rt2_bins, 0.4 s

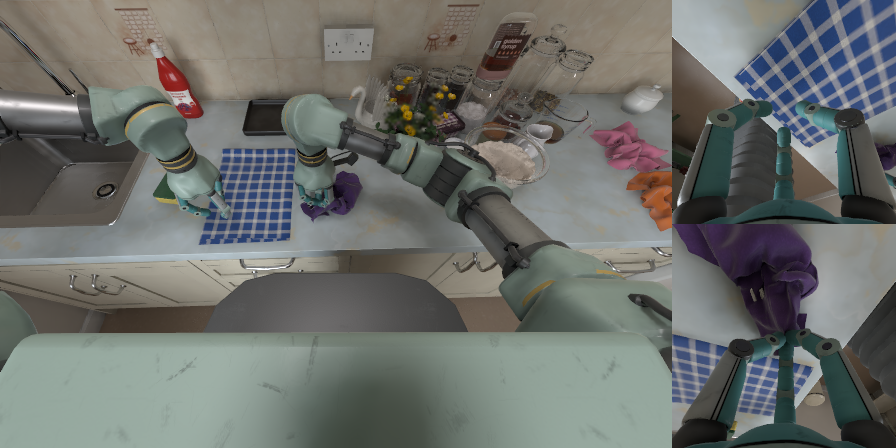R 462 47 965, 0 0 -100, -98 18 0, 0, tips 0 -5 146, 8 5 147, -2 4 144. L 415 281 1000, 0 0 -100, 99 -10 0, 32, tips 0 24 147, 20 -12 146, -21 -12 146. Base. Head 0 60. Camera 93 2 1483, 50 0 -87, 0 -100 0

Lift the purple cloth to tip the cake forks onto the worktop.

0 135 124 145 128 128 128 165 128 128 128 128 128 128 128 128 128 128 128 128 128 128 128 196 128 128 128 128 128 128 128 128 128 128 128 128 128 128
